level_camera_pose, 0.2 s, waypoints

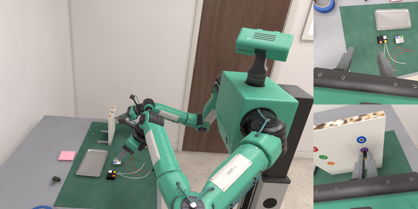R -180 764 1401, -87 49 0, 0 0 100, 6. L -87 619 850, -50 84 22, 32 -6 95, 52. Base. Camera 872, 3 42 91, 100 -8 0
R455691600413549500500500600006 L478655462450584522532494595052 B500500500

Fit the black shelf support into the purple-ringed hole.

R454691600413549501500500600000 L478655463450584522532494595052
